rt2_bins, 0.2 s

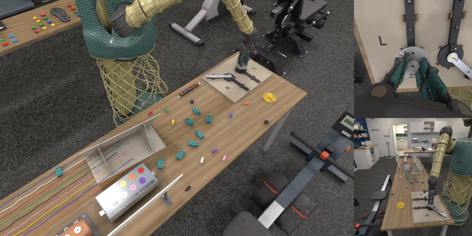R 815 31 87, 0 -1 -100, -84 -54 1, 27. Base. Camera 605 -1424 1232, -11 60 -79, 98 19 0

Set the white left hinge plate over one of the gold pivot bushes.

0 128 130 126 128 127 129 255 128 128 128
